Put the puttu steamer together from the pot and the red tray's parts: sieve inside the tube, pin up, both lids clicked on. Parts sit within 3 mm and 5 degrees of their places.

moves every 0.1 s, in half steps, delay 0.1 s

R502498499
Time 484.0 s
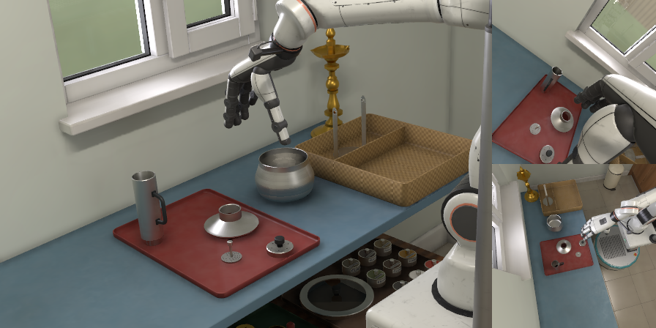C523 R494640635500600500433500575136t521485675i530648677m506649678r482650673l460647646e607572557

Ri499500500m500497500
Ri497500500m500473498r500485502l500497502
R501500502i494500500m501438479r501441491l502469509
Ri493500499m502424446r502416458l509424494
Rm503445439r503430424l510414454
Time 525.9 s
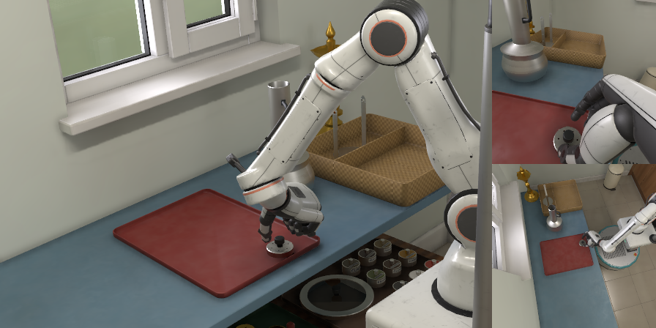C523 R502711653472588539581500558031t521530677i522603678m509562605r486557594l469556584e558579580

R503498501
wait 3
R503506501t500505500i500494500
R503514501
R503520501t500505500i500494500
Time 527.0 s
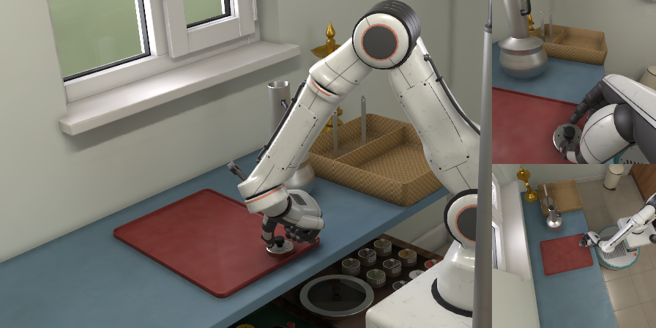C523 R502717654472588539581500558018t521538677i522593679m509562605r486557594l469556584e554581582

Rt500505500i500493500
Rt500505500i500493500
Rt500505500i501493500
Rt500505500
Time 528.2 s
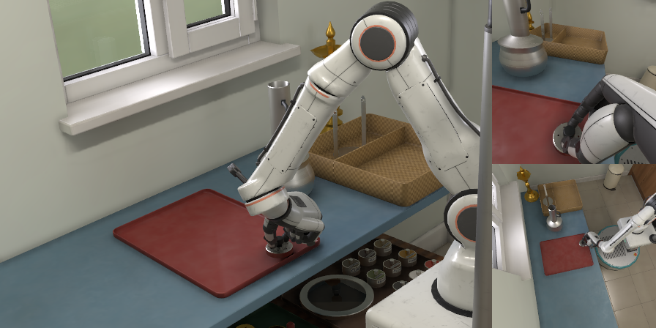C523 R502717653472588539581500558007t522544676i522583678m509562597r486557587l470557578e555581582

R502442504m500500496r500501496l500501497
R502420508m500500496r499501496l500501497
R502406514m500500496r499501497l500501497
R504400523500498500500
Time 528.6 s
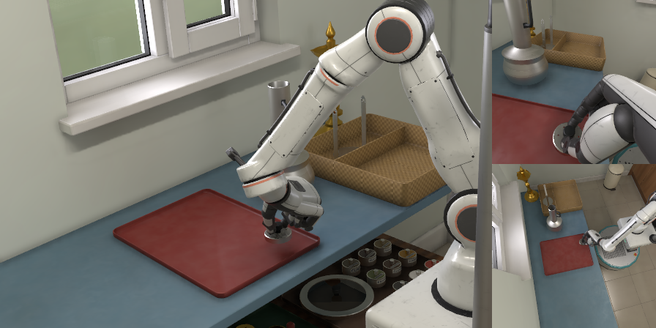C523 R502703655472588539581500558007t522544676i522583678m510563592r486559582l469559574e566576578

R506400532m500501497r500502498
R508404541500498500500
R505408548
R504410553503498501500
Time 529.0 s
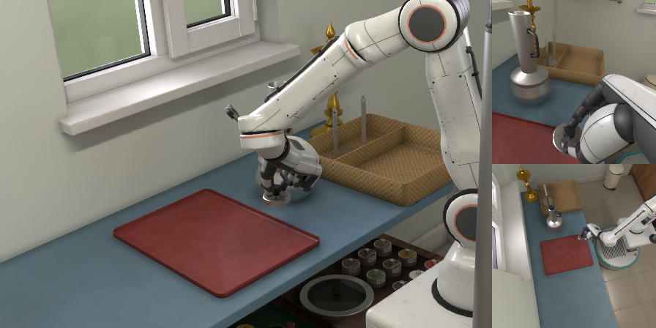C523 R503682662472588538580500560007t522544676i522583678m510564589r486560580l469559572e577573575

R507412558503498501500
R509416562502498499500
R508422567500498500500
R508424571501498502500
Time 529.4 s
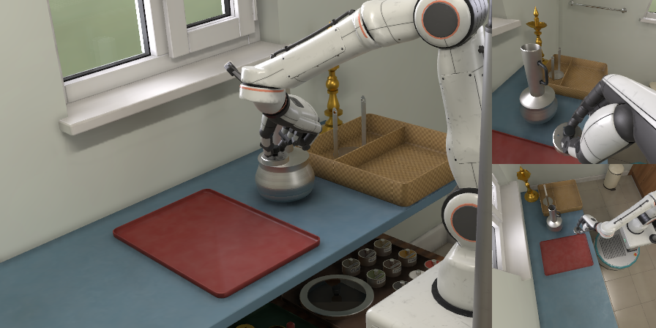C523 R504665673471588537579500561007t522544676i522583678m510564589r486560580l469559572e580572575

R510428575503496501500
R509430577
R509436582503498501500
R510440584503498501500
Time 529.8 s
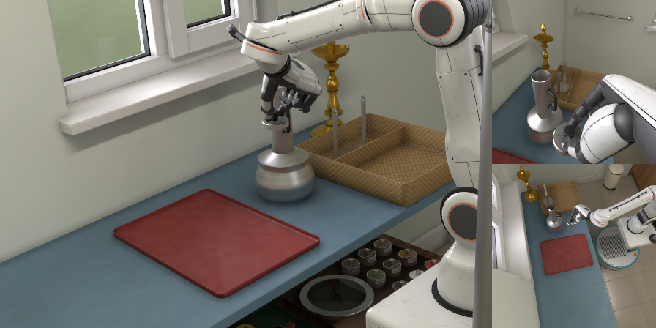C523 R506649690470588536578501563007t522544676i522583678m510564589r486560580l469559572e580572578

R511446587
R511452592503498501500
R511462596
R511474596
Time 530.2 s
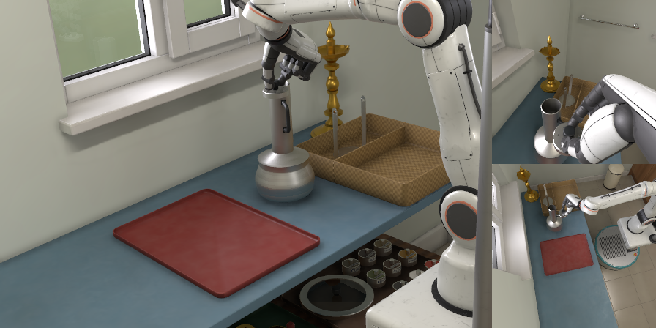C523 R508637712469588535576501565007t522544676i522583678m510564589r486560580l469559572e573576590

R510492584
R509504573
R507514549
R505516531
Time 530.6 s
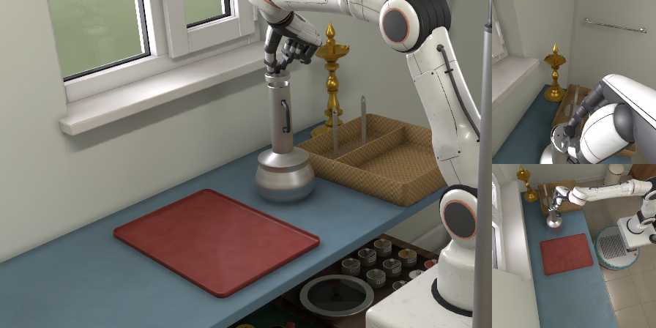C523 R509635728469589535576501565007t522544676i522583678m510564589r486560580l469559572e569580599

R501510513
hold
hold
hold
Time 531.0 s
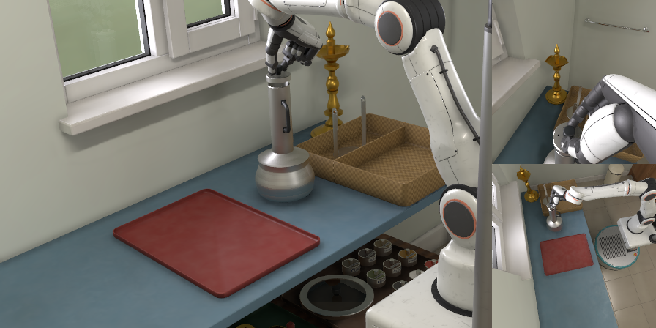C523 R510638733469588536576500565007t522544676i522583678m510564589r486560580l469559572e568582601

hold
R499498498
R498498496
hold
R503498497500498500500
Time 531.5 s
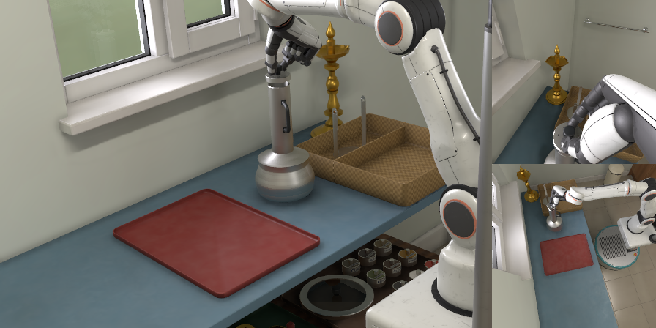C523 R509638733469588536576500565007t522544676i522583678m510564589r486560580l469559572e568582601

hold
hold
R502502499t504529490i505473489
R502506499t504532489i505470488
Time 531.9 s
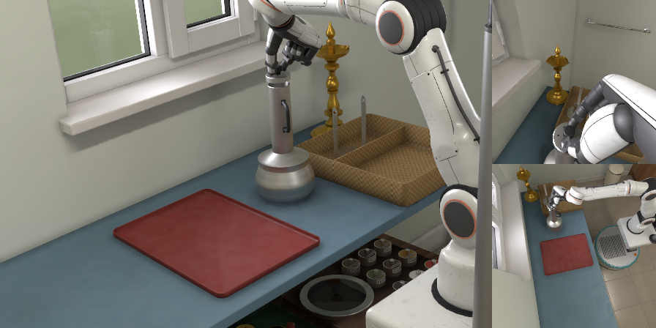C523 R509638732469588536576500565007t522544676i522583678m510564589r486560580l469559572e569582601

R501508497i505469487
R503508497
R503506497r499501499
R502508499t507531489i496469486
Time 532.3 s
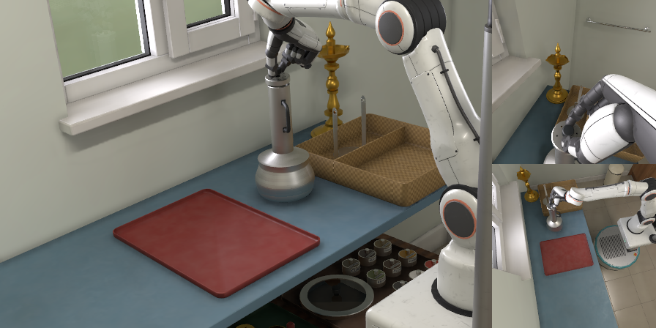C523 R509640732469588536576500565003t518547675i534581679m510564589r486560580l469559572e569582601

R502510499t512528490i494468485
R501512497
R501514497t514529490i504468486
R502510499
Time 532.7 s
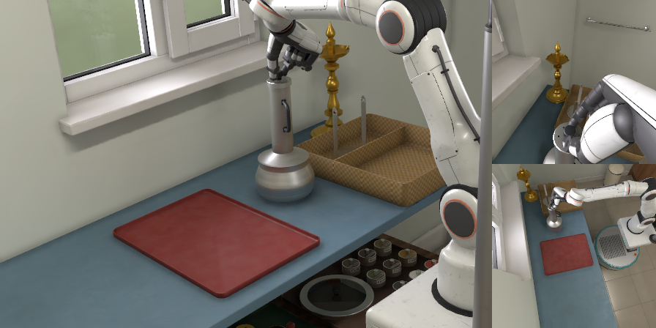C523 R509642732469588536576500565006t524546676i522583679m510564589r485561579l469559572e568582601

R504508498t504531488
R501508497t501532488
R499512498
R499516498
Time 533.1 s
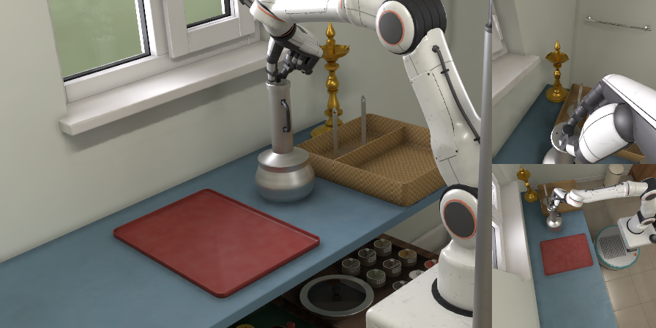C523 R510643732469588536576500565007t527545677i525582678m510564589r485561579l469559572e569582601

R500518500
R500522500
R500526500
R500530500
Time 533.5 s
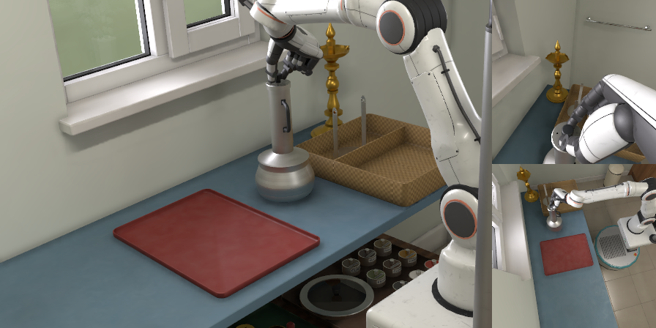C523 R510644732469587537576500565007t527545677i525582678m510564589r485561579l469559572e569581601

R498534501t498532488i503469486
R498538501
R498540501
R496544502
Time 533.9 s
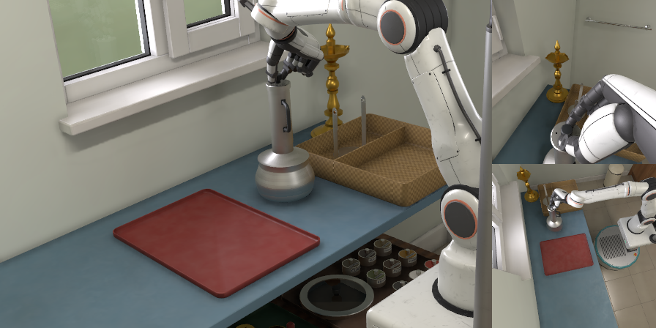C523 R510644732468587538576500565007t529545676i530582678m510564589r485561579l469559572e569581600

R496546502
R499500503497500499500
R497500503
hold
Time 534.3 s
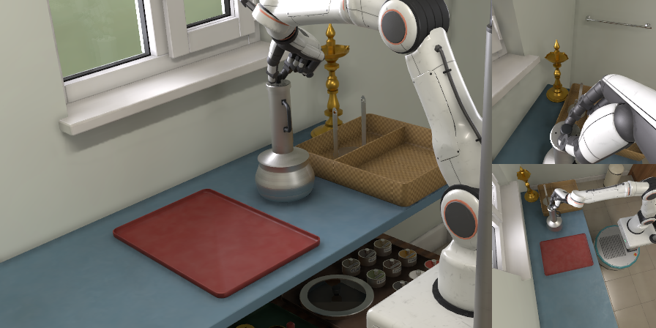C523 R510644732468587537576501565007t527545676i530582678m510564589r485561579l469559572e569581600

Rt502530489
hold
hold
R500502500498500496500t501519494i497478491
R500500500t500503499i499497499
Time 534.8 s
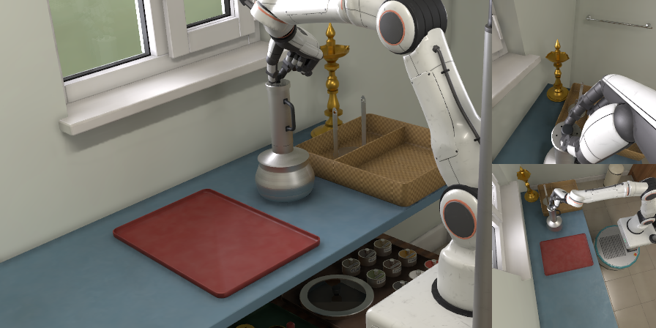C523 R509644732468587537576501565006t524546676i530582679m510564589r485561579l469559572e569582601

R500498500t500499500i501501500
R501494497t501499500i502501500
R503482497t500498500i501501500
R506466493t501498500i501501500
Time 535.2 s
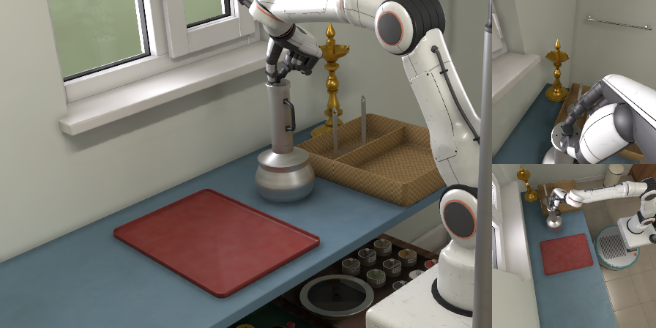C523 R509643732469588536576500565010t524543676i530585679m510564589r485561579l469559572e568582601

R518446481t500493500i499509500m500499505r500498503l501498503
R530436464t498489500i496514499m500499508r500499505l500498505
R548438445t498485500i495518499m499499508r501496507l501497508
R557450437t498486500i495515499m499500509r500498508
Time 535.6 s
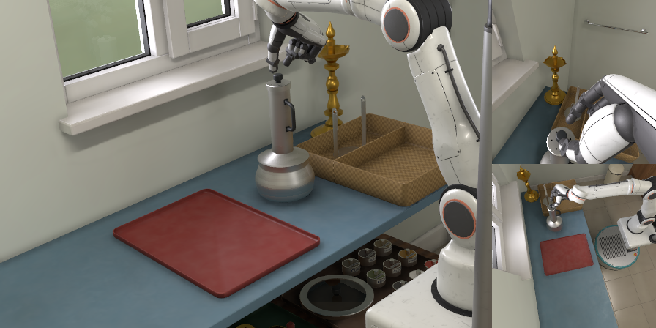C523 R513633728469588536576500565019t524537676i529593679m510563593r485559582l469558575e572579597

R557466437t499492500i496509500m499500508r500500505l500500504
R551478444t499497500i496504500m500500507r500500506l500500502
R536490459r500500503l501500502
R524494471r500500503l501500502
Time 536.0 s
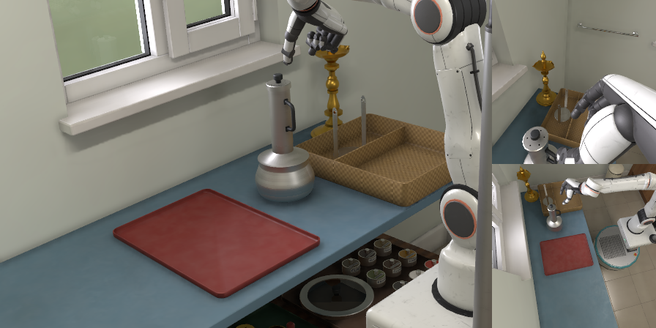C523 R524625715468588537576500565039t522524676i523608678m509562604r486558590l469556581e582573583

R513498485r500500502l501500502
hold
Rl500499501
hold
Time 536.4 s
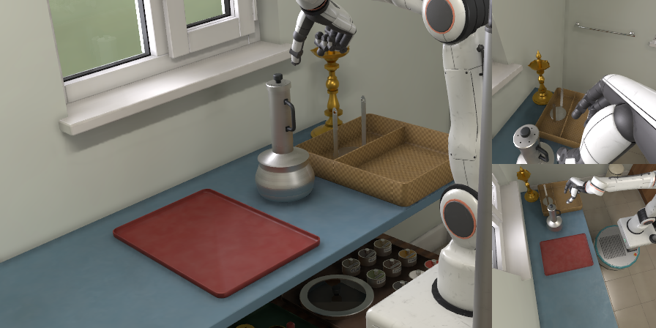C523 R528625712469588536576500565039t521524676i521608678m509562605r486557594l470556584e585572579

hold
hold
hold
hold
